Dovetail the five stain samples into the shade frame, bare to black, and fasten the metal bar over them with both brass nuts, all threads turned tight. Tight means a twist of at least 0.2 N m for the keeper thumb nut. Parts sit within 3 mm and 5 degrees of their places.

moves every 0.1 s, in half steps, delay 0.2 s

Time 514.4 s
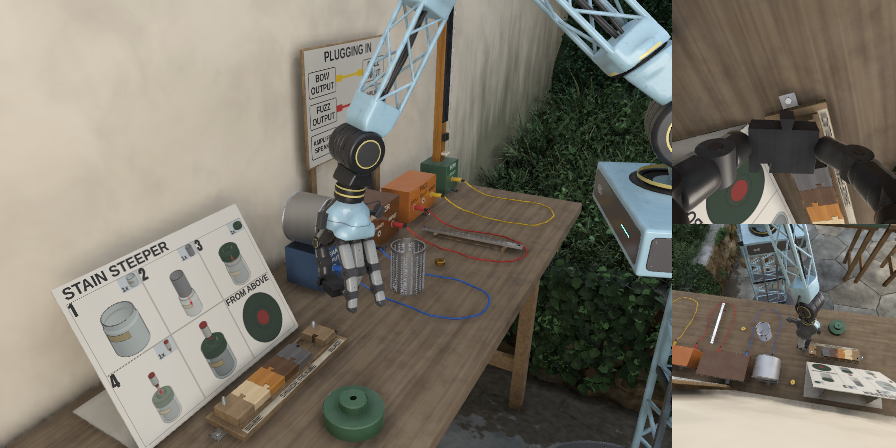C524 R493643496487599499562507422049t500462676i530608671m500535678r470595676e566480519

R460544452499474490500
R473534473499484496500
R483524483500492500500
R492510491500496503500
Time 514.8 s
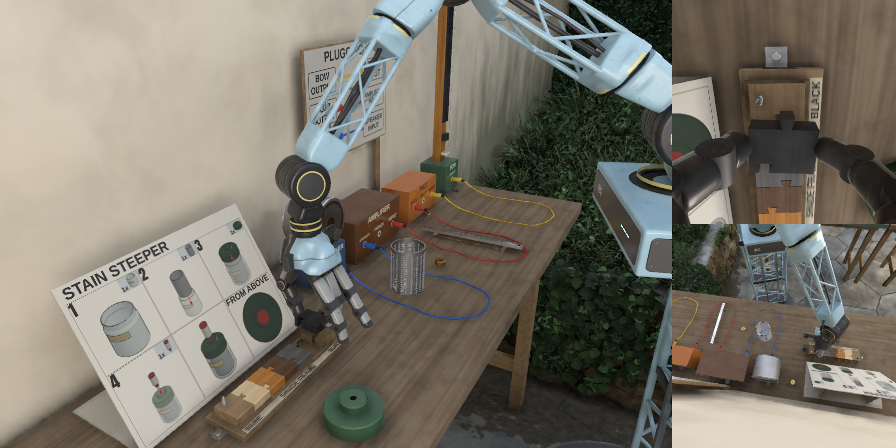C524 R483653482503600498580497440049t500462676i530608671m500535678r470595676e550498514

hold
hold
hold
R498506501
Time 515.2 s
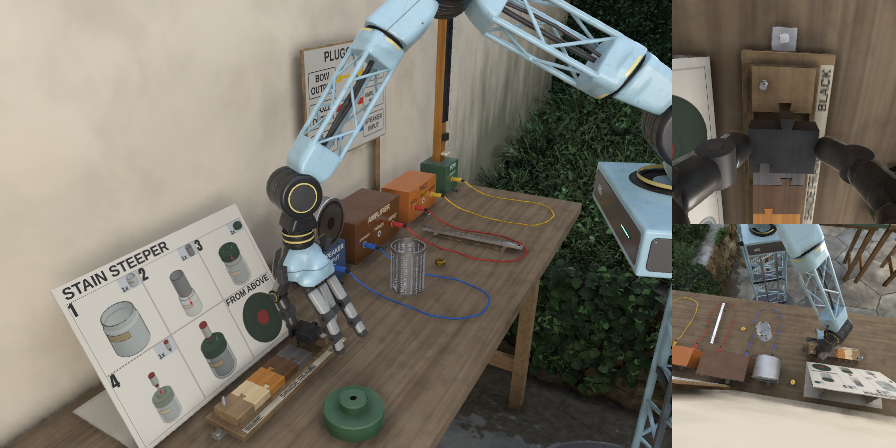C524 R479657479503600498583496445049t500462676i530608671m500535678r470595676e548502513

R500510503
R500512503
R500510500
R500506500
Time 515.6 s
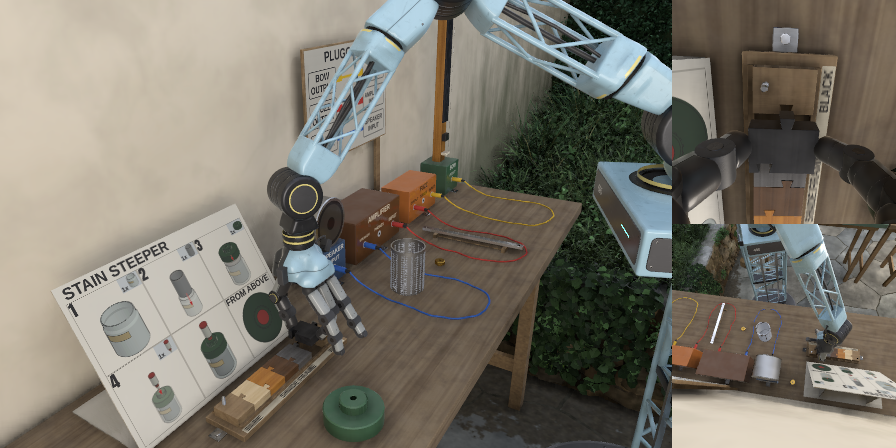C524 R479658480503600498583496445049t500462676i530608671m500535678r470595676e547502513

hold
hold
hold
R502500499
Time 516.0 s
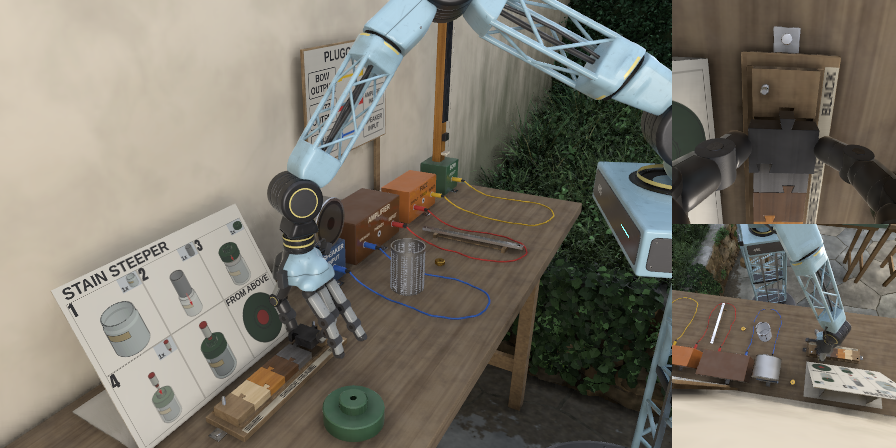C524 R479660480503600498583496445049t500462676i530608671m500535678r470595676e547503513

R502502499
R502504499
R502506499
R501506502
R501506502
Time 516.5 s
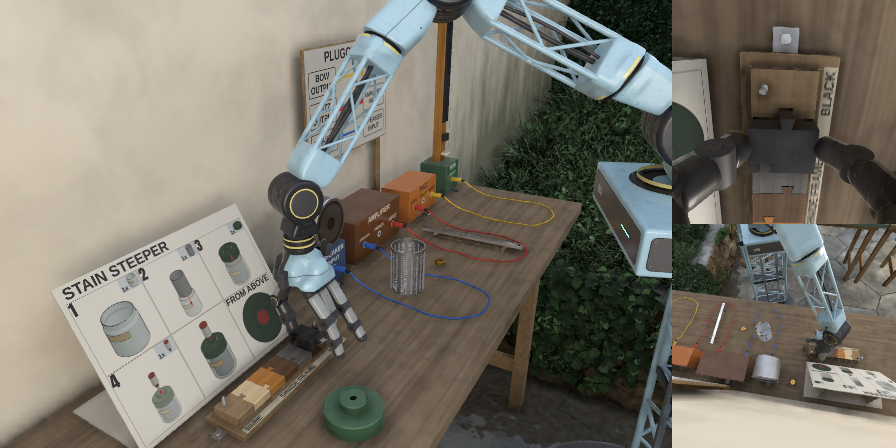C524 R479660479503600498583496445049t500462676i530608671m500535678r470595676e547503513

R500508500
R500510500
R500510500
R500508500
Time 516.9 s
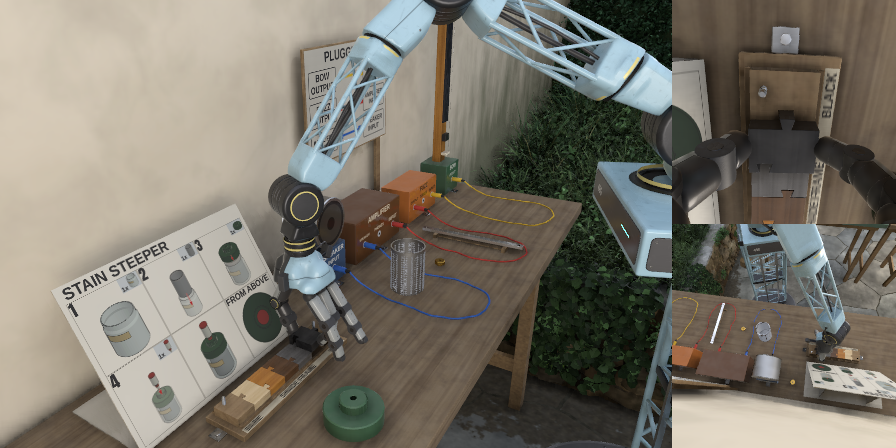C524 R480661479503600498583496445049t500462676i530608671m500535678r470595676e546504513

R500508500
R500508500
R500508500
R500506500
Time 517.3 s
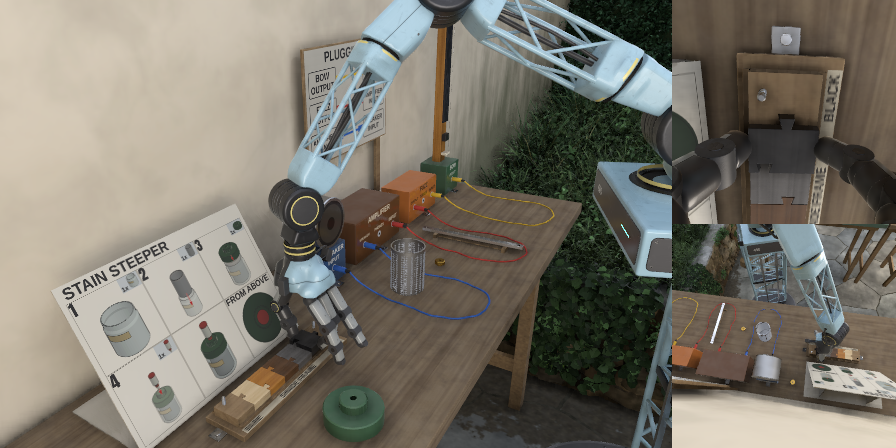C524 R480664479503600498583496445049t500462676i530608671m500535678r470595676e545506512

hold
hold
hold
hold
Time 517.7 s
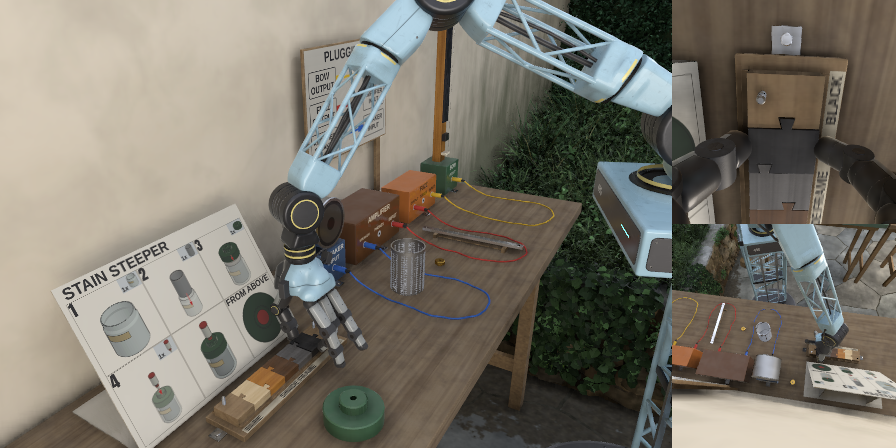C524 R480665479503600498583496445049t500462676i530608671m500535678r470595676e545507512

R500502500t500510498m500485497
Rt500499500m500499500
Rm500501500
R500498500
R500494500t500499500
R501490502m500500499
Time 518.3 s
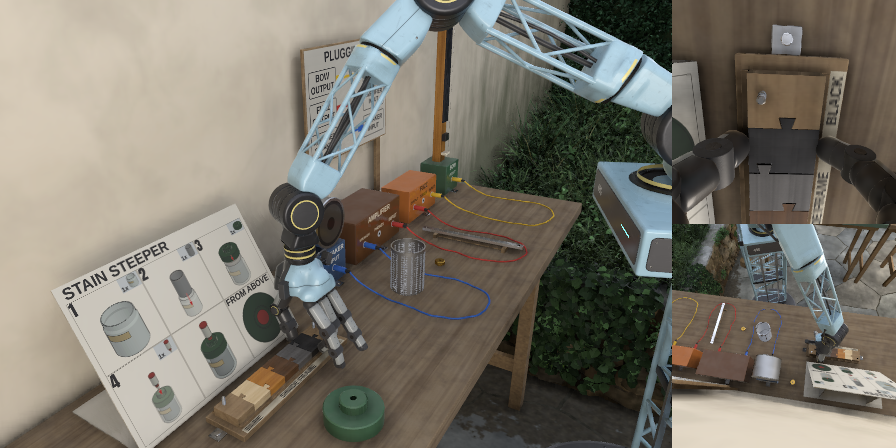C524 R479665479503600498583496445054t500460676i530608671m500537678r470595676e545507512

R508478509t500495500i500501499m500504500r500502499
R517462520t500492500i500508494m500508500r500515492
R534444544500502500500t500494500i500511492m500507500r500517491
R552432569501506504500t500498500i500511492m500504500r500516490
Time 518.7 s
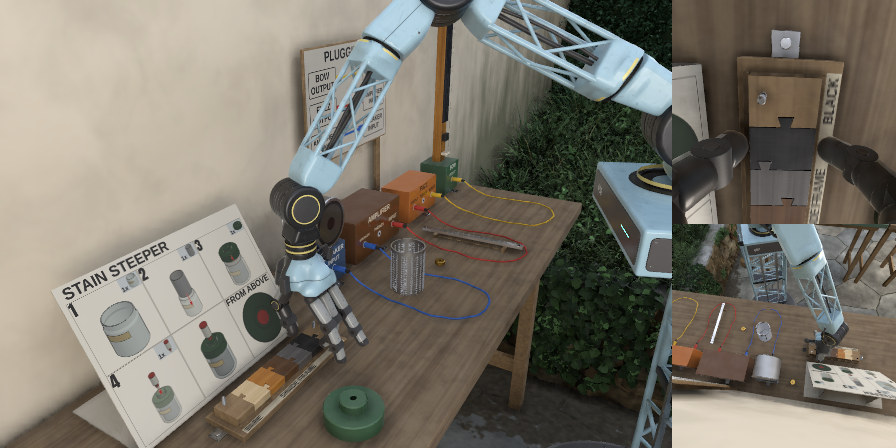C524 R480662481503600498583496445058t500457676i530607671m500539678r470596676e546505513

R561432582500514513500i500506495m500501500r500515489
R565438584501522520500i500505495r500513490
R565444584502526524500i500507494
R566448585500530528500i500508493r500505496
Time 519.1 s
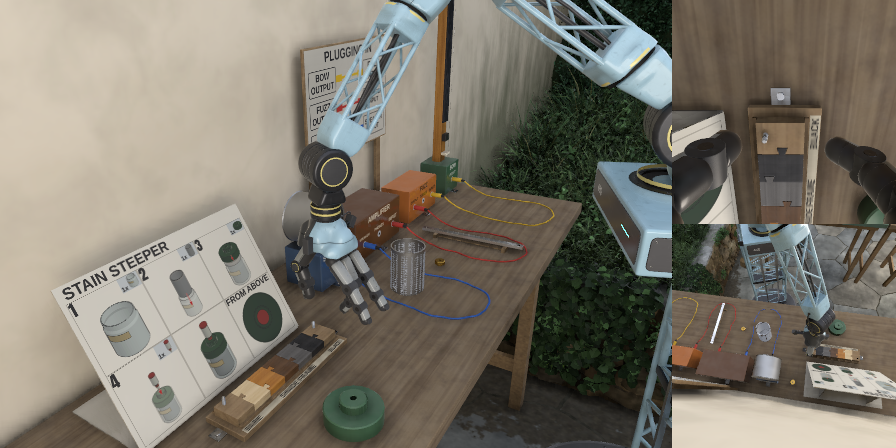C524 R491648495496600498579502439067t500454676i530616664m500544678r470617662e558489519

R570452587500532531500i500505496
R574458592499534530500
R574462592496538527500
R574466595495540522500
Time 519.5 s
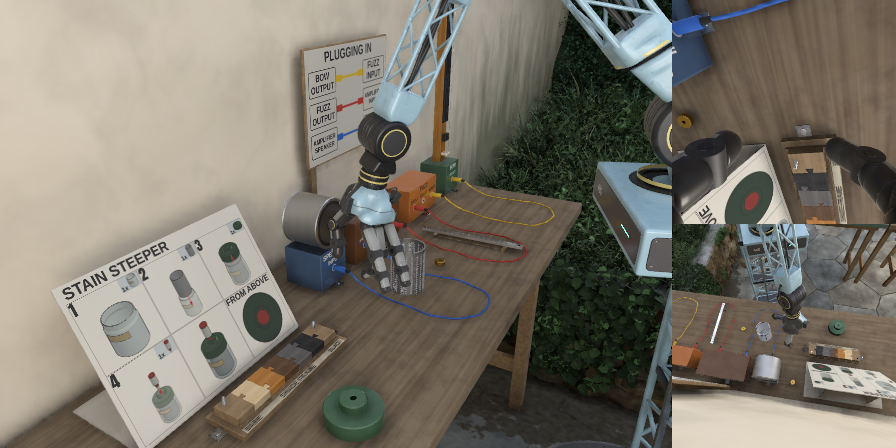C524 R506638513474597502561518423067t500454676i530625657m500544678r470625657e576470515

R574470595493540514500
R576476591492538506500
R574484589491536502500
R571490582491536502500
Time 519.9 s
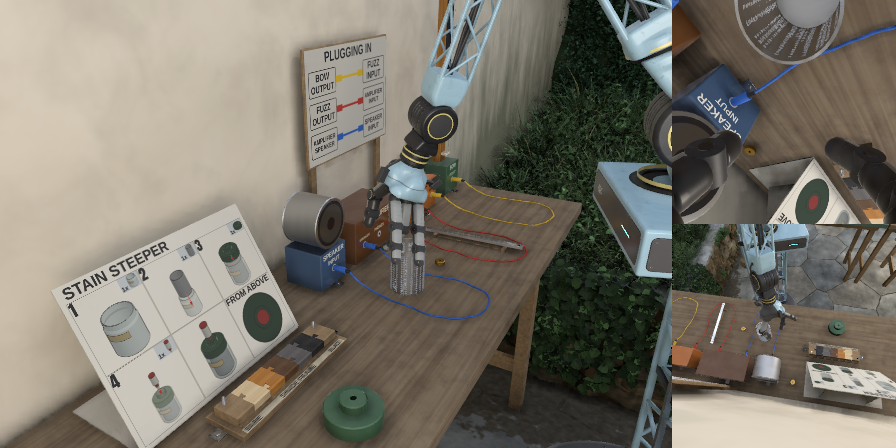C524 R522630533462592507533521408067t500454676i530625657m500544678r470625657e588460512

R570494577491536502500
R576500575492534499500
R578504575492534499500
R575508568492532499500
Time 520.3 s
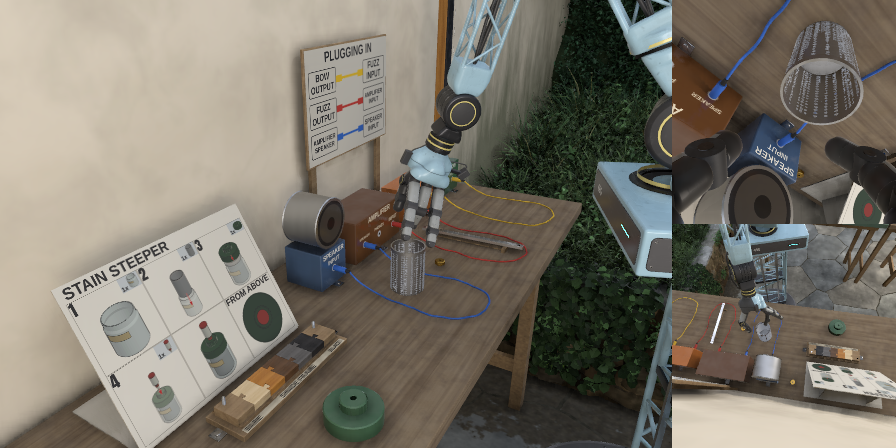C524 R537628550462592511507515401067t500454676i530625657m500544678r470625657e599457521

R567510559492528496500
R562512555491526492500
R558514548489522491500
R556516542488520489500
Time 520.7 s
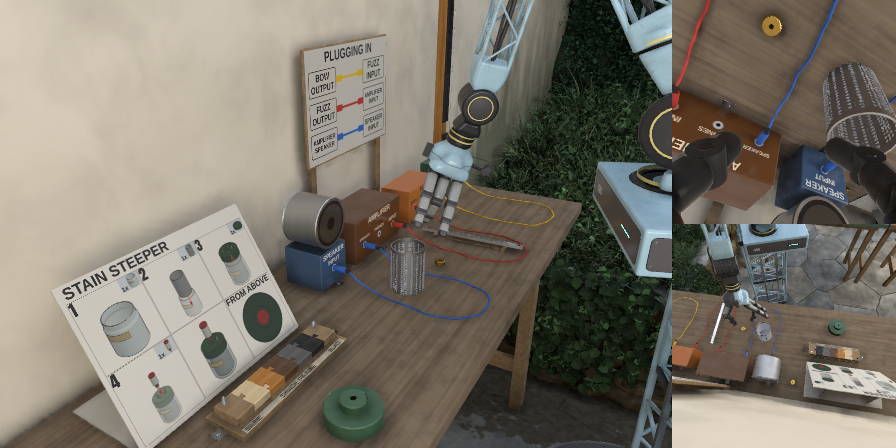C524 R553630563467593513485508402067t500454676i530625657m500544678r470625657e608456532

R555518540490520488500
R564524546487522485500e542520559
R576532551483524480500e544526568
R590540555481526477500
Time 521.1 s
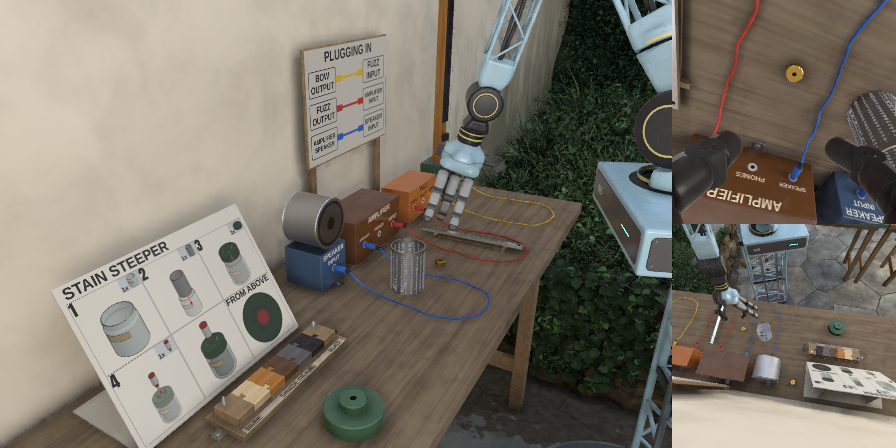C524 R566634573476597510470502405067t500454676i530625657m500544678r470625657e618459544

R599546556481526477500
R601550549485522482500
R602554545490514485500
R596552537495508491500
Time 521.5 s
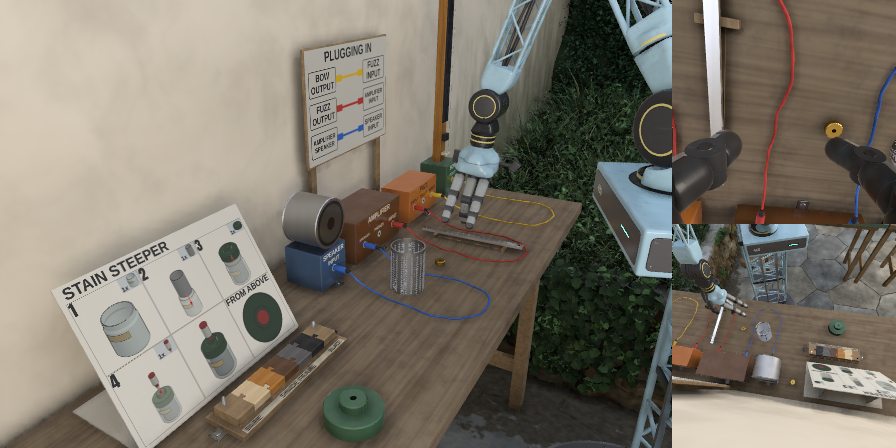C524 R585643583492600499452495412067t500454676i530625657m500544678r470625657e628465559

R578546528
R561538520
R543528511
R524518506
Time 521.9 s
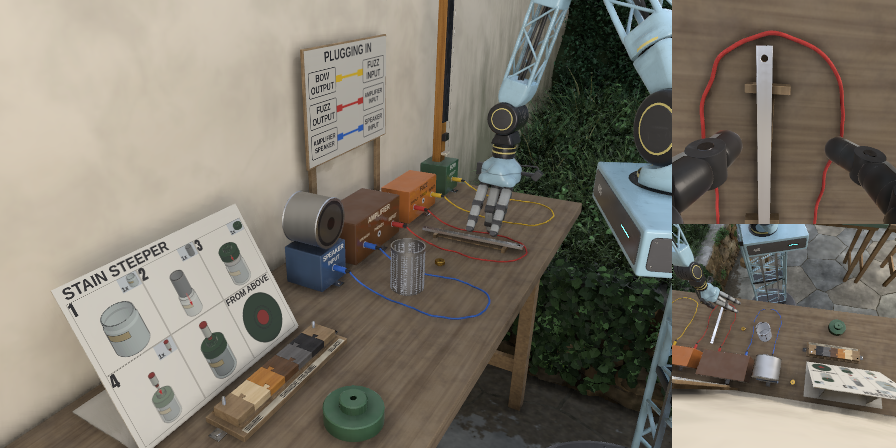C524 R604653590497600495448494415067t500454676i530625657m500544678r470625657e635473571

R510508502
hold
hold
hold
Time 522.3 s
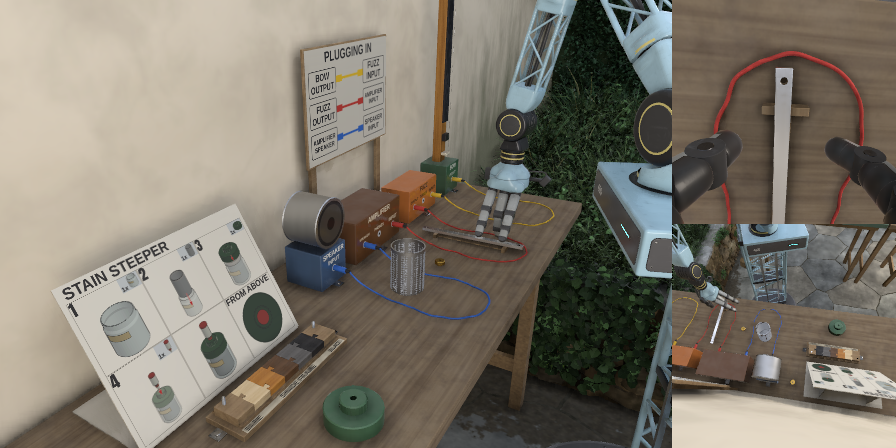C524 R609657591497600496448495415067t500454676i530625657m500544678r470625657e636476574

R491500505t500503500m500497500
R481504511t500507500m500493500
R469506516499498498500t500510500m500490500
R464508519t500512500m500489500
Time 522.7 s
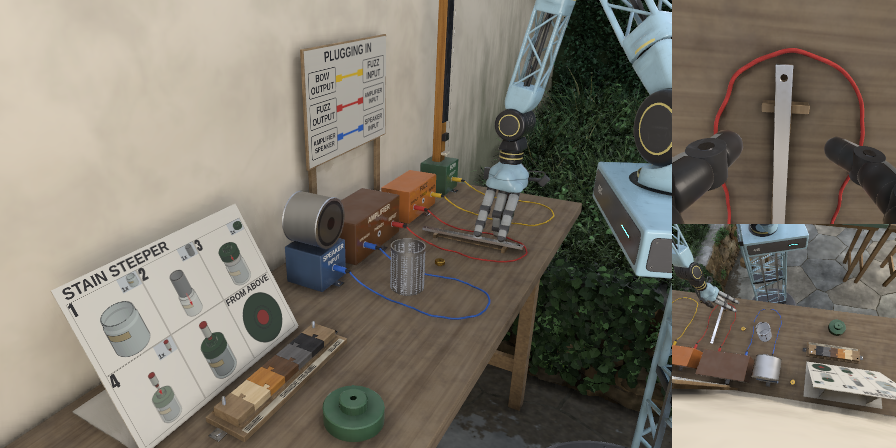C524 R608657592497600496448495415065t500455676i530625657m500543678r470625657e636476574

R461506522t500512500m500489500
R461508522t500503499m500496499r500499501
R463508521t500509498i500497502m500487497r500495504
R463512521t500502500i500500499m500498500r500501500
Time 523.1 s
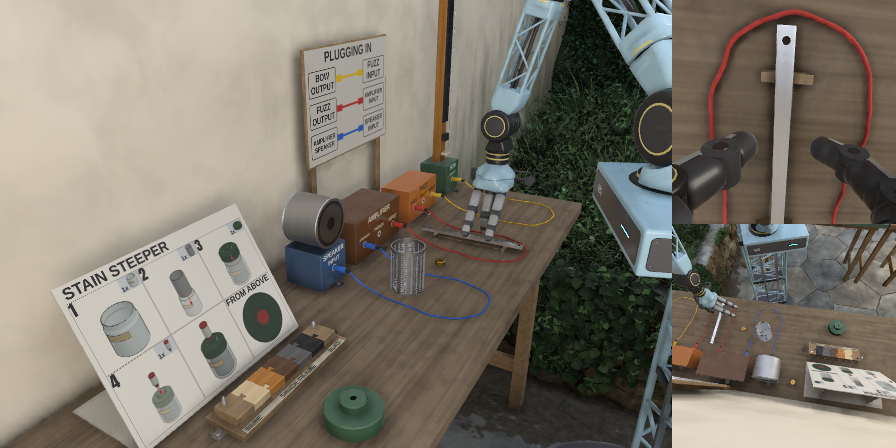C524 R600658597498600495449495414039t500467676i530625657m500530678r470625657e632479577

R466518518i500501499m500498500r500501499
R472526516500498500500t500508498i500497503m500489497r500497502
R481530511t500501501i500501500m500501501r500501499
R488526505t500504499i500499501m500495499r500500501
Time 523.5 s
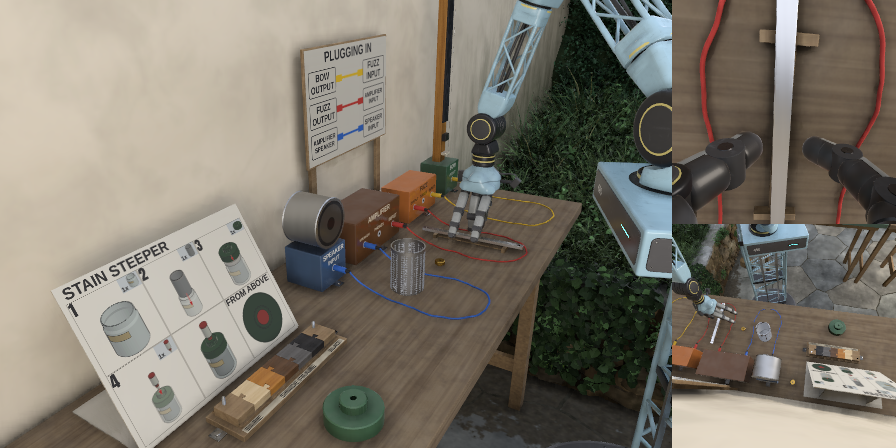C524 R593662601498600495449495414031t500470675i530624657m500525677r470624658e628484579

R494520502t500498501i500502498m500506502r500503498
R497514503
R498508501r500501499
hold
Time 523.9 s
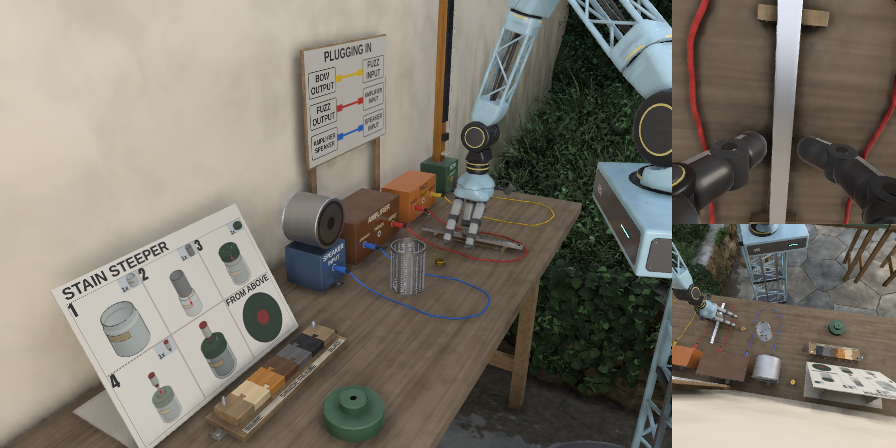C524 R590667602498600495449495414026t500473675i530623658m500523677r470624657e625489583

hold
hold
Rt500502500m500497500
Rt500504500m500496500
Rm500496500
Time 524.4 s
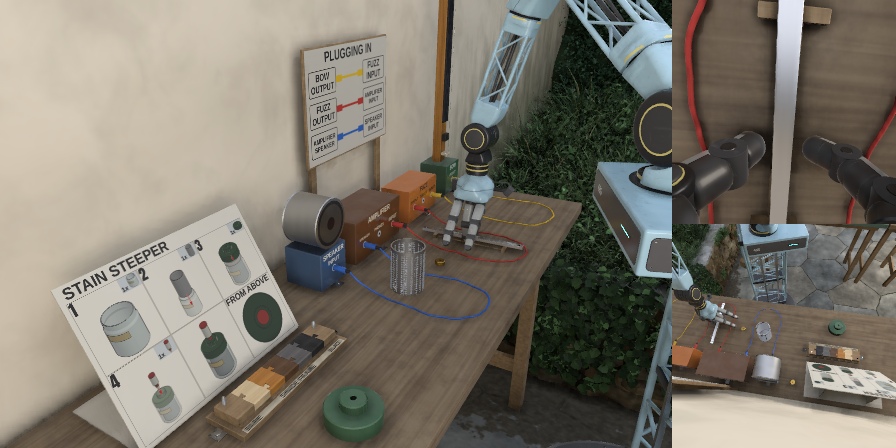C524 R590668602498600495449495414029t500473675i530624657m500525678r470625657e624489583

Rt500504500m500496500
Rt500504500m500496500
Rt500504500m500496500
Rt500504500m500496500
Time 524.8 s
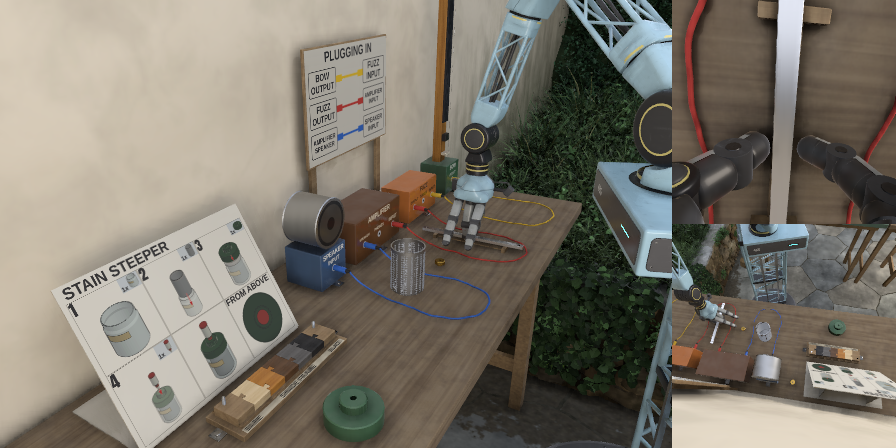C524 R590668602498600495449495414020t500477675i530624657m500520678r470625657e624489583

Rt500504500m500496500
Rt500499500m500496500
Rt500503499m500495498r500499501
Rt500511496i500494505m500483493r500494505
Rt500519492i500493506m500474487r500493506
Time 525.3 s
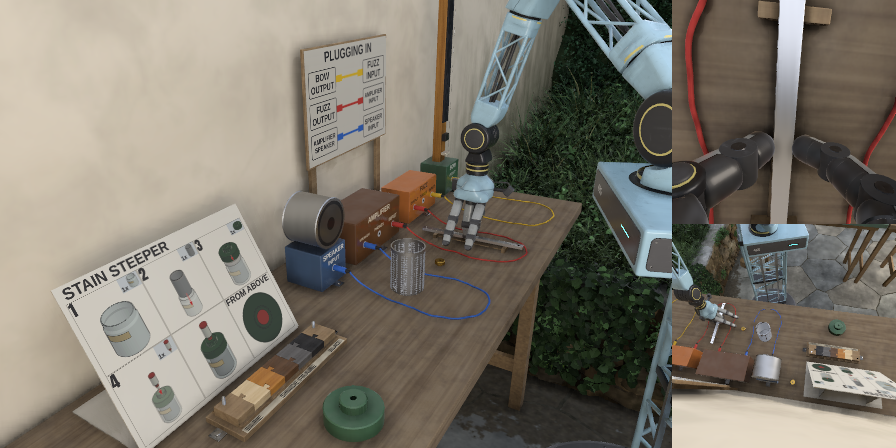C524 R590668602498600495449495414013t500480676i530624657m500517678r470625657e624489583

R496490495t500520491i500492506m500472485r500492506
R490472488t500520491i500492506m500471485r500492506
R477448472500492500500i500492506r500492506
R459424451500482500500i500492505r500492505
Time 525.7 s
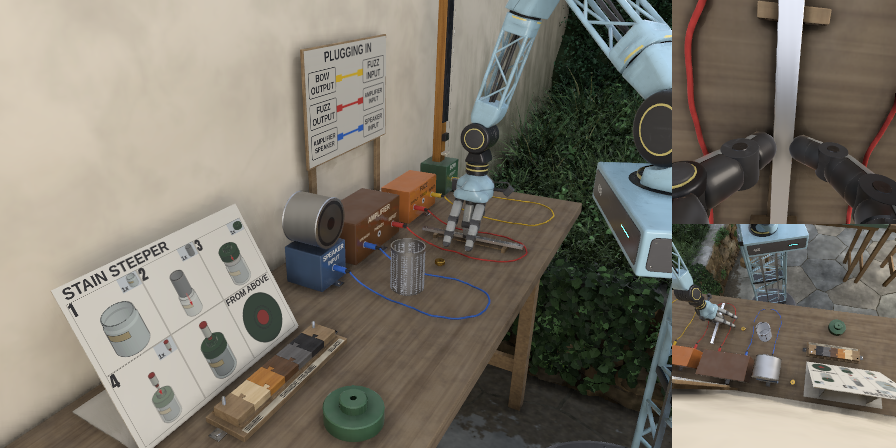C524 R590667602498600495449495414010t500482675i530618663m500515677r470618662e624489583

R445414434500472500500i500492505r500492505
R439416423502466499500i500492505r500492505
R438424416502460499500i500492505r500492505
R435430413503456497500i500492504r500492505
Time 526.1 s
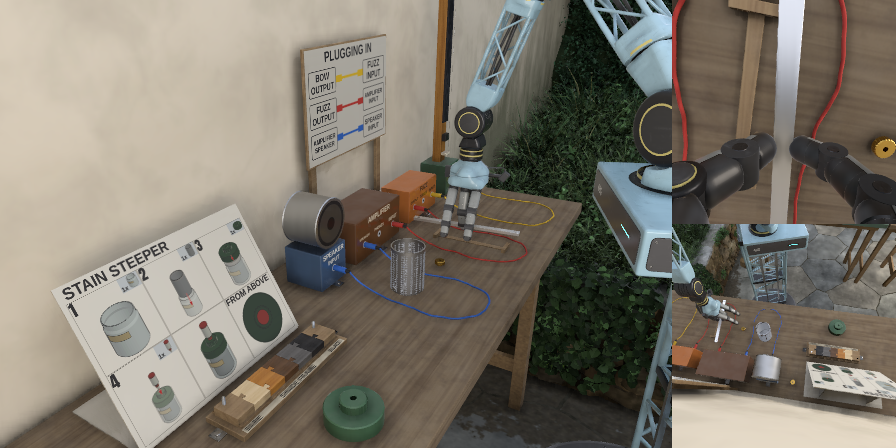C524 R582653593498600496460495409009t500482675i530608669m500514677r470608669e624478572

R436438410502454496500i500493503r500494503
R432444406500452497500
R429452406500448497500i500497502
R429458403499446496500r500498501
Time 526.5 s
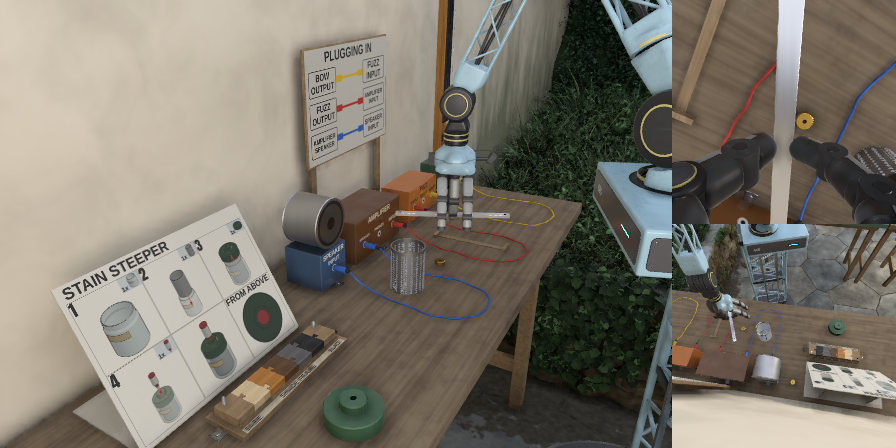C524 R568638575501600498490498401009t500482675i530598675m500515677r470599675e620467558

R427464400499446496500
R427472400497446497500
R425478398496448498500
R424486399496450498500
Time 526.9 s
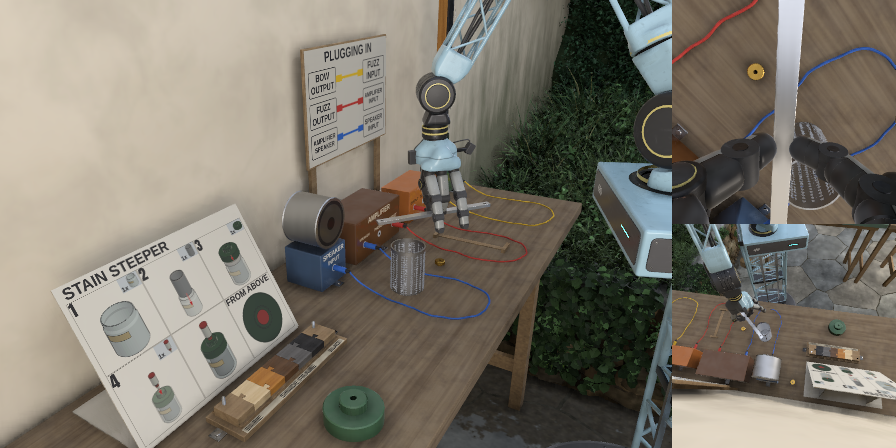C524 R553628554505600500529498404009t500482675i530595676m500514677r470596676e614463548

R424492399497452500500
R421498399496454501500
R421502399494458499500
R419508403496464501500
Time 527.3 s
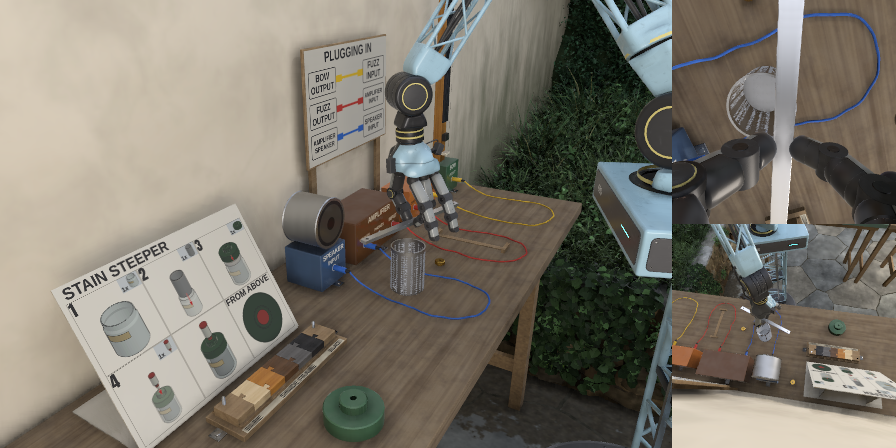C524 R537625533506600500563496422009t500482675i530595677m500514677r470595676e604465545

R419516403496472501500
R419520403496482501500
R417524407497492503500
R417528410
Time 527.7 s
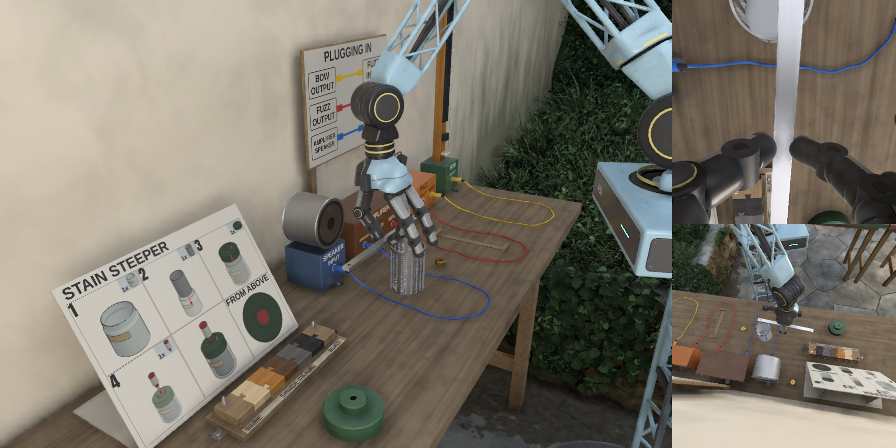C524 R519627512507600499581494442009t500482675i530595677m500514677r470595676e588473543

R416532411
R415536414
R414542418
R413544421
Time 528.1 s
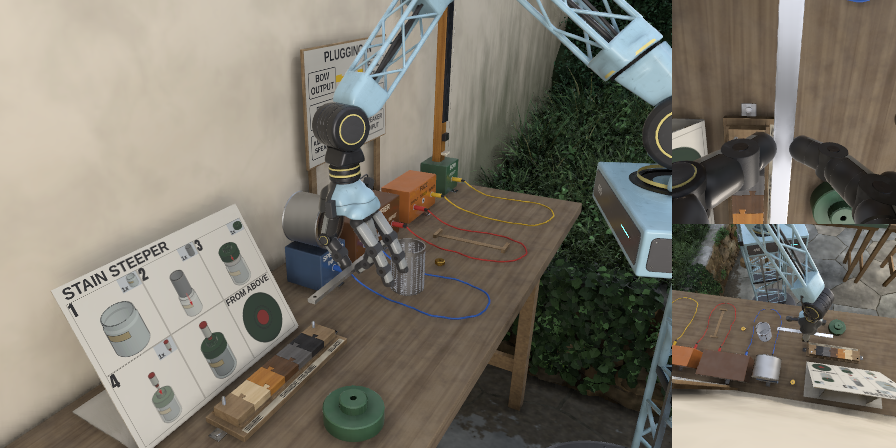C524 R501633493507600498583493445009t500482675i530595677m500514677r470595676e570484536

R413548424
R413552427
R418550436
R430546447
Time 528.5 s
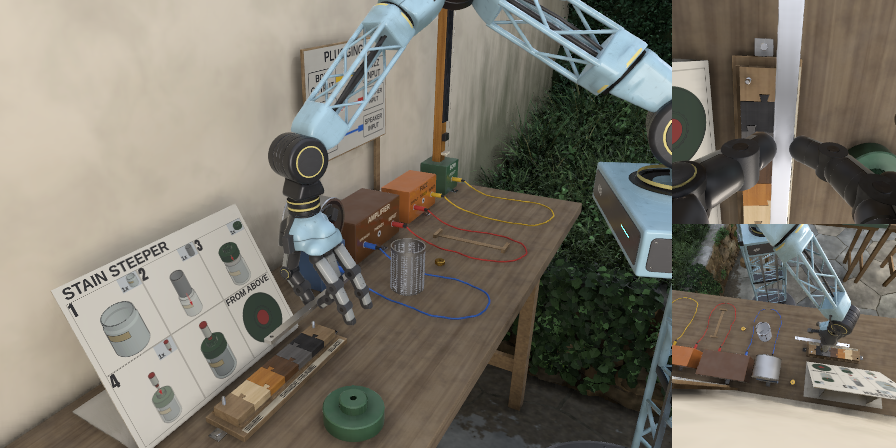C524 R482642476507600498583493445009t500482675i530595677m500514677r470595676e553500526

R446536464500500503500
R462528477
R477518488
hold
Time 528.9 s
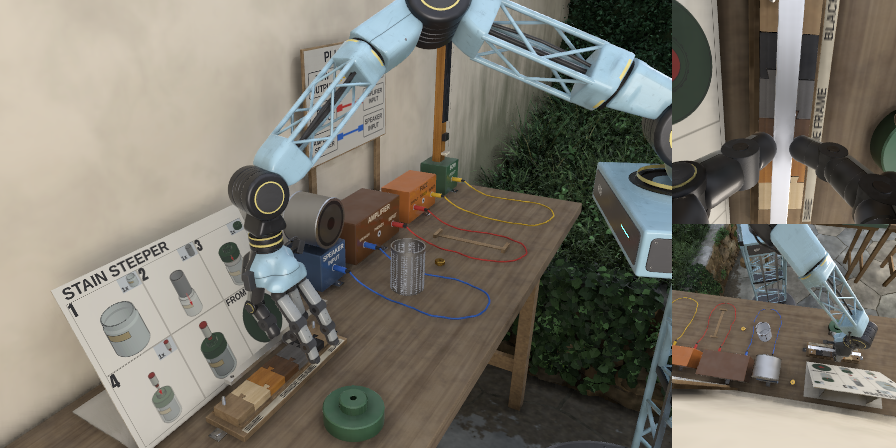C524 R467652464507600498583493445009t500482675i530595677m500514677r470595676e542515516

R498500501
hold
hold
R500508503498500501500
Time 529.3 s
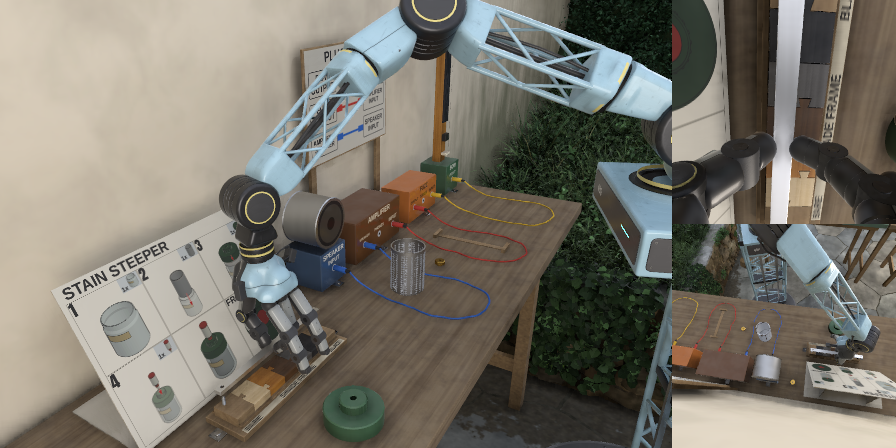C524 R464655463506600498583493445009t500482675i530595677m500514677r470595676e540518514

R498516504497500503500
R498518504
R498512501498500501500
hold
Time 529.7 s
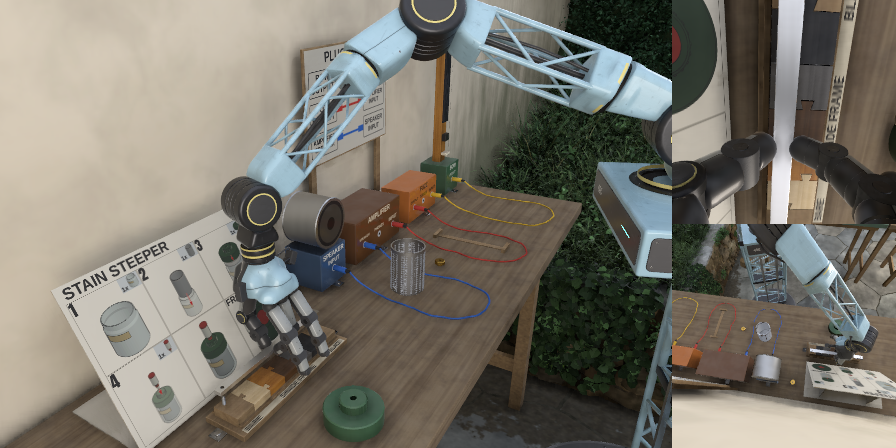C524 R464657463505600497583494445009t500482675i530595677m500514677r470595676e540519515

hold
hold
R503500500
R502502499
R500504500
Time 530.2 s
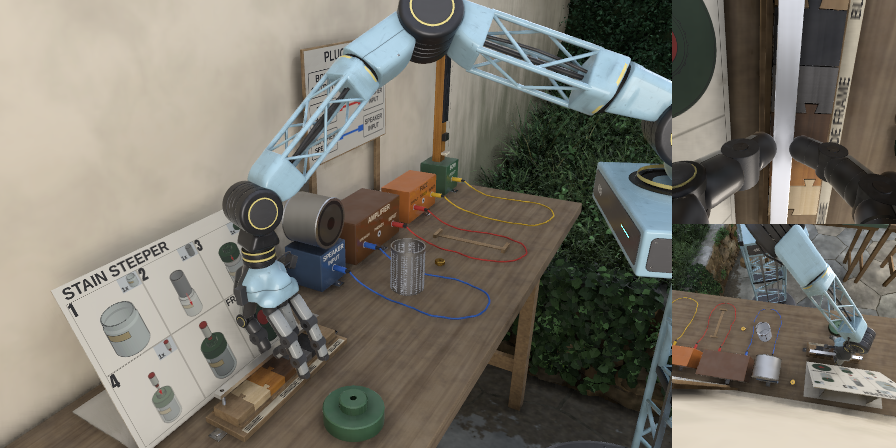C524 R463658463505600496584494445009t500482675i530595677m500514677r470595676e539520515

R500504500
R501504502
R503504500
R500506500
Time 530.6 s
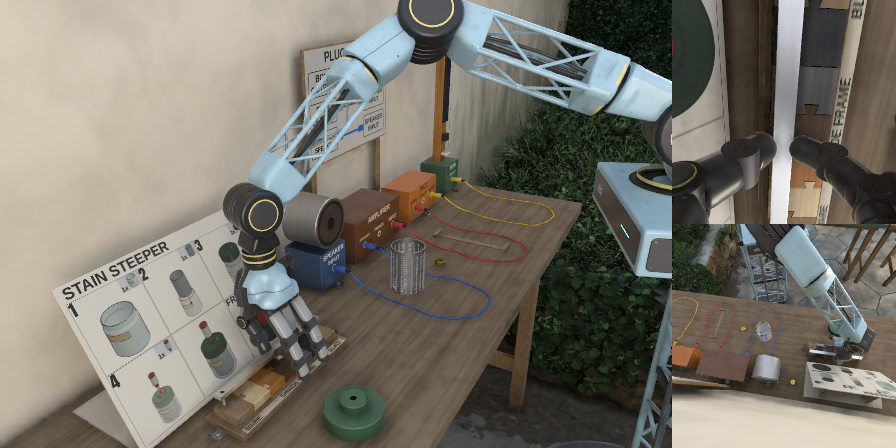C524 R463659463505600496584494445009t500482675i530595677m500514677r470595676e539520515

R500506500
R500508500
R500508500
R500506500
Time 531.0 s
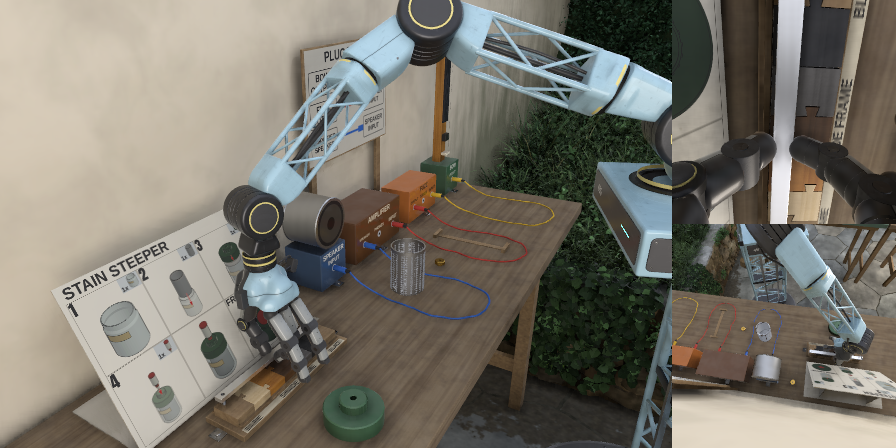C524 R464661463505600496584494445009t500482675i530595677m500514677r470595676e539521515

hold
hold
hold
R500502500t500510496m500485494
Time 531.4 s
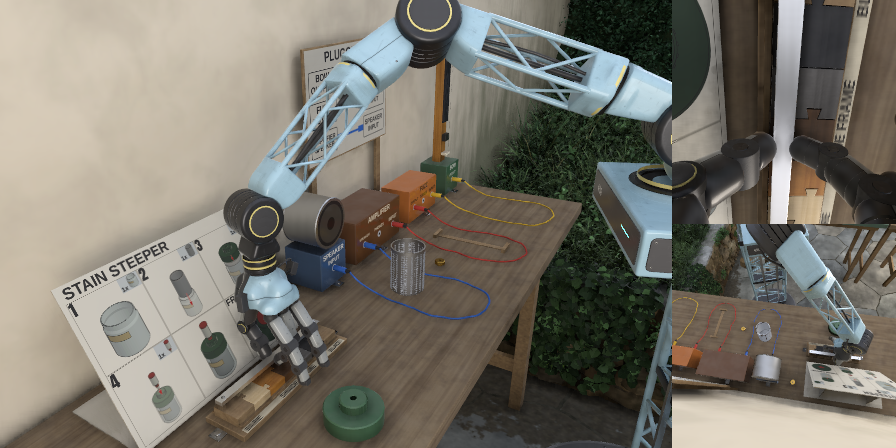C524 R464662463505600496584494445009t500482675i530595677m500514677r470595676e538522515

Rt500500501m500499500
Rt500499500m500501500
R501496502
R501494502t500500499m500500499
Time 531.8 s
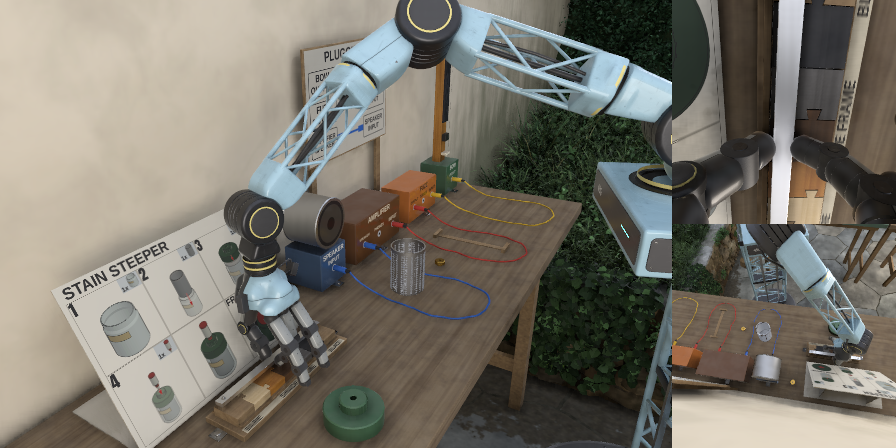C524 R464662463505600496584494445012t500480676i530595677m500516678r470595676e538522515

R503492503t500499499m500501499
R512484511t500494500i500510495m500506500r500510495
R526474525t500490501i500517491m500510501r500517490
R548458551499500508500t500488501i500517490m500512501r500517490
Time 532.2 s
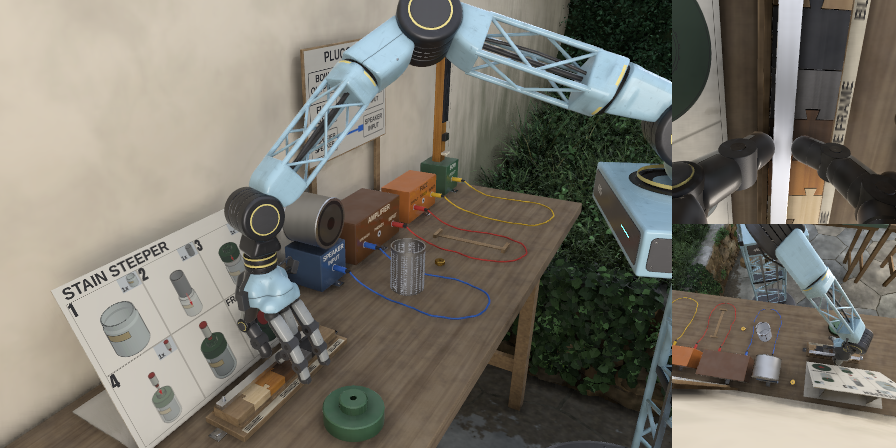C524 R464661464505600496584494445014t500480675i530595676m500517677r470596676e539521515

R565448571499502514500t500488501i500513491m500512501r500515489
R573444578498502520500t500492500r500513490e577392555
R570450577498502525500i500507495r500510492e583402559
R563454572499502527500e583420561
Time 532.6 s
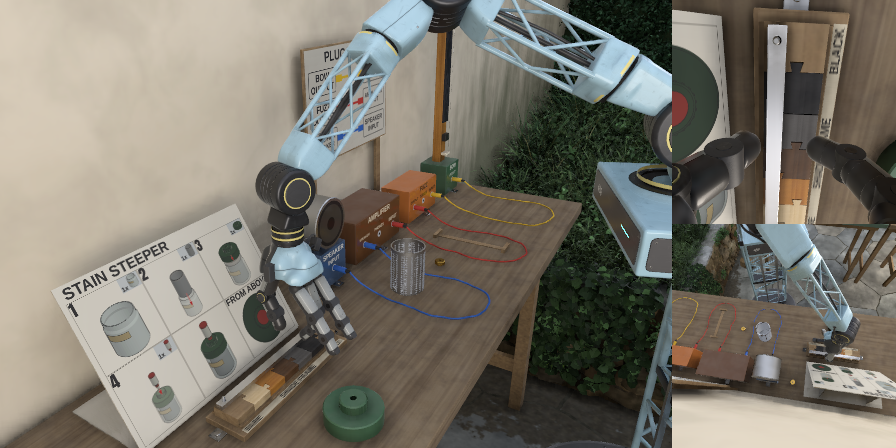C524 R475652475497600496583500445040t500467676i530613667m500530678r470616664e547507522

R559458568501504526500i500505496e579434557
R557460565501504523500i500507494r500501499e575434534
R557460565501504520500i500506494e575434521
R556460568503504519500e572430499
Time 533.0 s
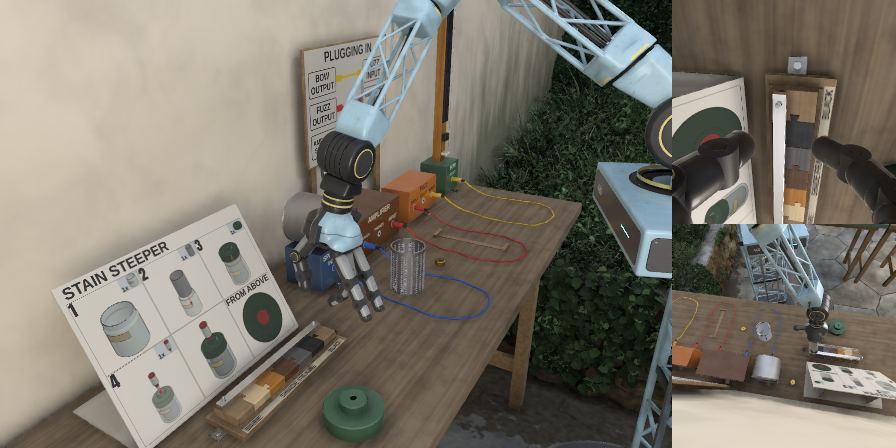C524 R488642490477597496580517443045t500464676i530619662m500533678r470624657e565489533

R560460575503506516500i500503497e572430487
R565456581505506509500
R569454589505508503500
R568458594504508499500
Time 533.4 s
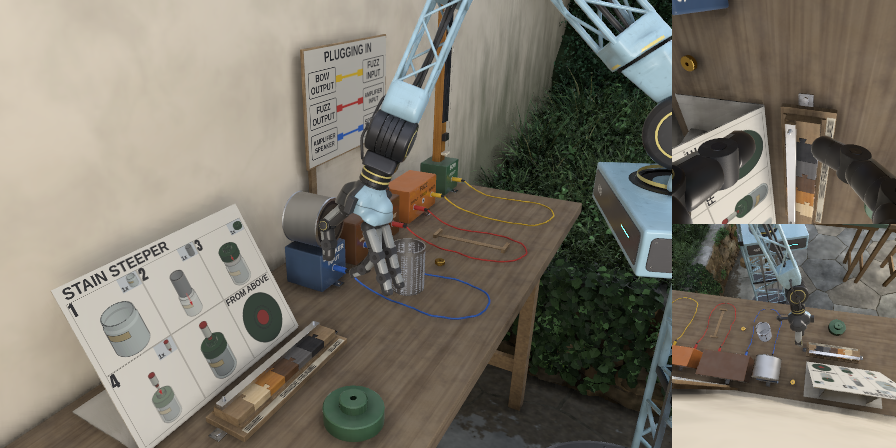C524 R500633505464593499575528440045t500464676i530621661m500533678r470625657e581473533

R568464594503510497500i500505496
R569468596504510499500
R572476596506510498500i500502498e571472514
R574486595505512496500e564478517
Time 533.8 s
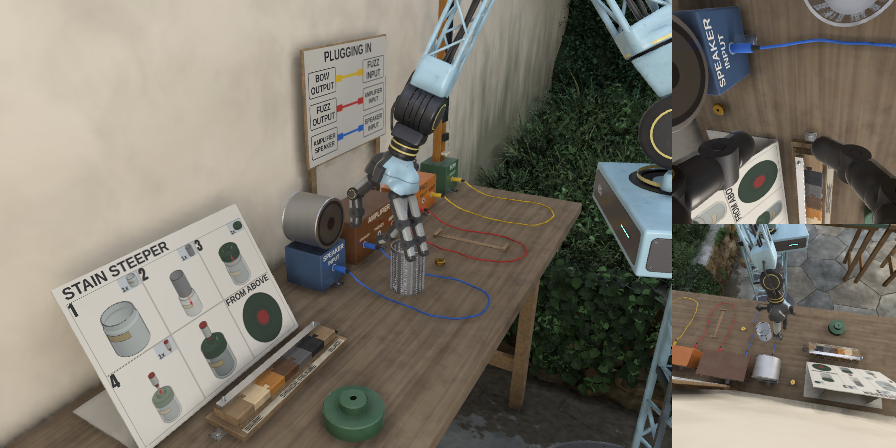C524 R515624525464593504571530436045t500464676i530624658m500533678r470625657e598462533

R575500596503512495500e552488525
R575510593504512492500e546498540
R575526583500512484500e535512554
R569540573496512480500e519524560
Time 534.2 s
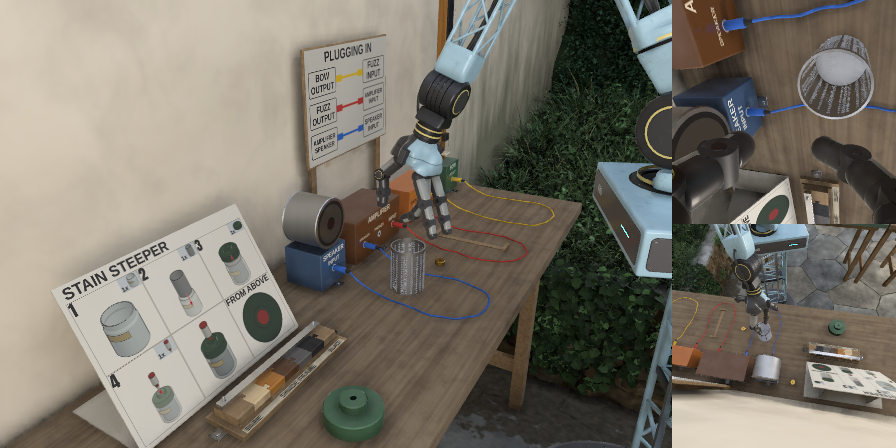C524 R532622545467594509567530432045t500464676i530625657m500533678r470625657e612457536

R561552564494510477500e511536572
R563566557492510475500e506554591
R563580554490510472500e498568601
R561594545489510475500e484576594
